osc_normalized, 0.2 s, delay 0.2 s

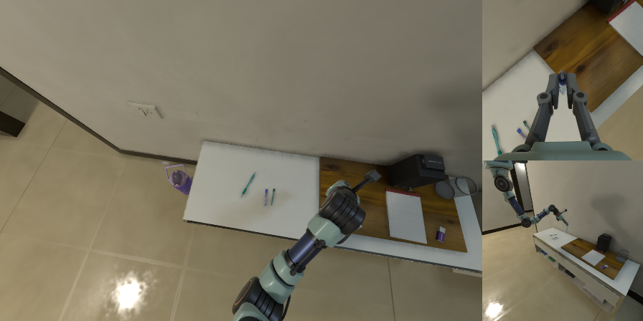R 449 -303 264, 51 -43 -75, -64 -76 0, 10. Base. Camera 255 9 865, 36 6 -93, 16 -99 0

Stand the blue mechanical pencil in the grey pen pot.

[0.000, 0.000, 0.000, 0.000, 0.000, 0.000, 0.99, 0.042, -0.383, -0.001]
